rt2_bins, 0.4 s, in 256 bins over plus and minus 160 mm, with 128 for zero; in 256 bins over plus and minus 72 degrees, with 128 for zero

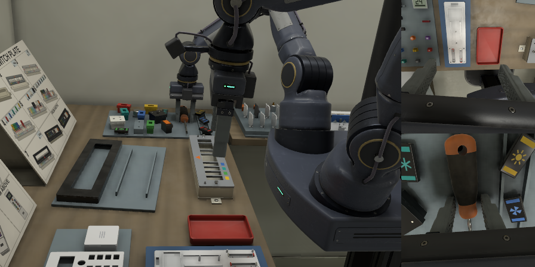R 363 -472 23, 1 0 -100, -100 0 -1, 36. L 366 232 257, 4 -4 -100, -10 -99 4, 89. Base. Camera 481 869 529, -12 -91 -38, -99 10 7

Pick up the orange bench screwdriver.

0 128 130 170 127 128 122 255 135 103 132 121 120 110 130 128 128 128
